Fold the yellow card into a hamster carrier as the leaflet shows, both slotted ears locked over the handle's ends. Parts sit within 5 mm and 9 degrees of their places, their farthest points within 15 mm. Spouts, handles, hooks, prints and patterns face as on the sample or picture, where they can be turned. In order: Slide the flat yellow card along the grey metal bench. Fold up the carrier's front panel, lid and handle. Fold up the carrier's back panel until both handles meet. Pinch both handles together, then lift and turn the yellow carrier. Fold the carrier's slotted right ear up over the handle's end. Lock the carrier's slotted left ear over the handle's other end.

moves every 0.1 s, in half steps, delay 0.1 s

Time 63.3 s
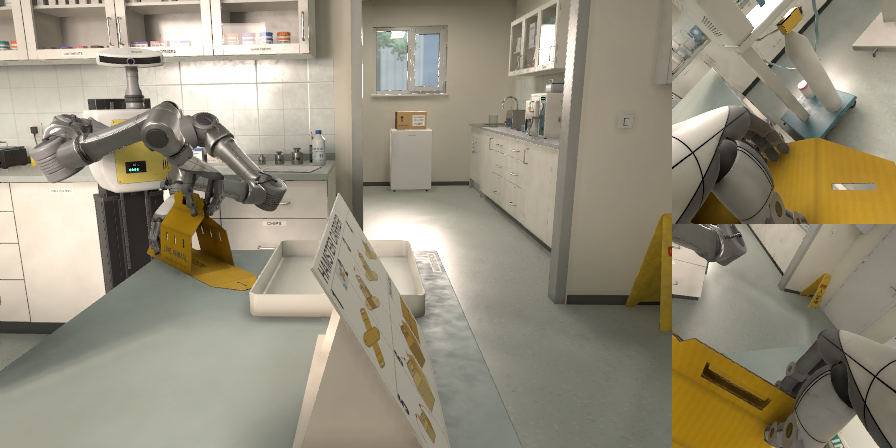C513 R417570579497600504578500562014t514520634i524550634m507550635r489551631e322536589 L378604617505600499534499594070t512492634i525406635m506406635r489406631e441580703

Li500500501
hold
Ri500501501 Lm499500500
hold
Rt500505500i500498500 L501510503t500499500i500501500m499502500r500502500
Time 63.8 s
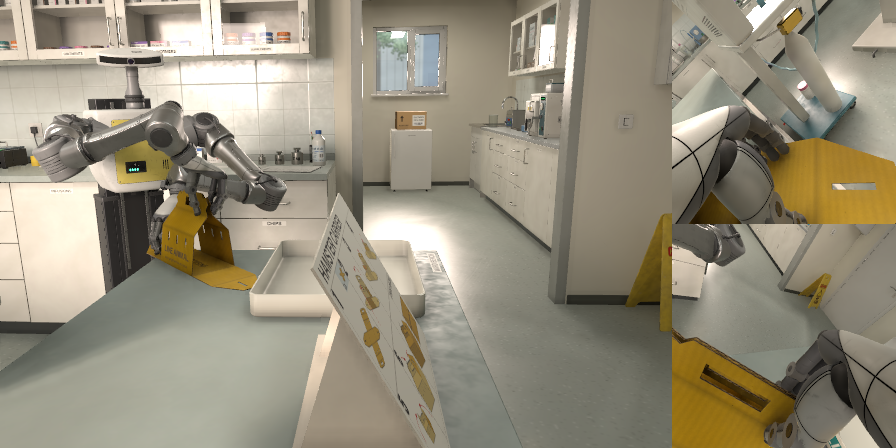C513 R418570579497600504578500562015t513519634i524551634m507550635r489551631e323536589 L378604617505600499534499594070t512492634i525406636m507406635r489406631e441580704

Rt501519497i498491496m499496498 L501488503t501495500i500505500m500505500r500505500
Rt503534491i495483492m499491495 L504460505t501492500i500508500m500509500r500508500
Rt504542484i493480489m499488493 L519428516499496502500t502490500i500511500m500510500r500510500
Rt503534486 L534412532493492508500t502489500i500511500m500510500r500510500
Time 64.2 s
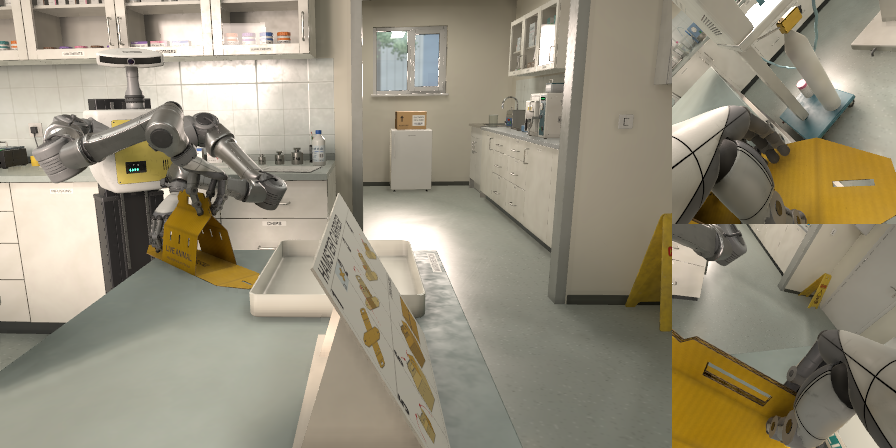C513 R418570579496600504578500562000t515530633i523544632m507547634r489551631e323536589 L379599618505600501534497594058t512487634i525412636m506412635r489412631e443576702

Rt502533486 L543406542489490510500t500490499i500506499m500503499r500505500
R500490504t502533486m499490493 L547410542489490510500t500502500i500501500m500501500r500501500
R497454501500506500500t502532486e498472499 L553430536490498508500t500502500i500501500m500502500r500502500
R494414499500514500500t501532486e494450494 L560452533492506505500t500501500i500500501m500500501r500502500
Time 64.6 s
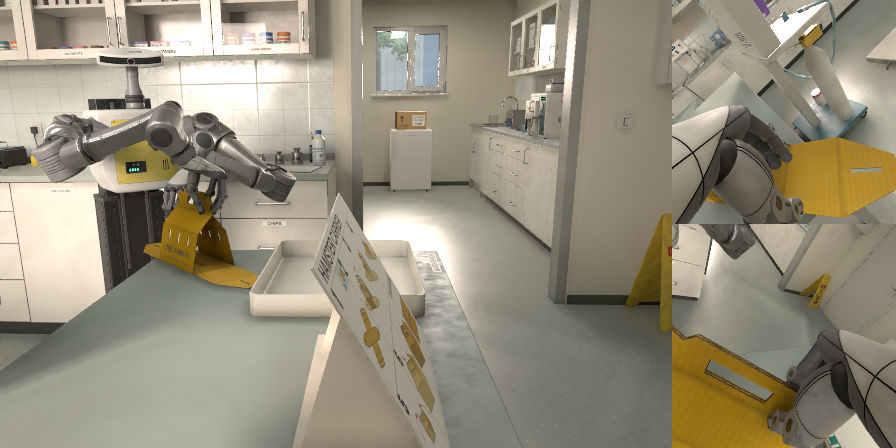C513 R418568579497600504578500562000t516531632i523545632m506547634r489551631e322534589 L388580625499600493527507596044t514479634i525419635m506418635r489418631e452571711

R492394498500520500500t501532486 L564464533491510504500t501482497i499509499m500504499
R489400498503524499500t501532486 L565466532491510504500t500499500i500501500m500501500
R489428496503530499500t501531487 L566466530492508502500t500498500i500502499m500502499
R485462494503534499500t500531487i494484490 L565468527492508502500t499507501i501497500m500500501
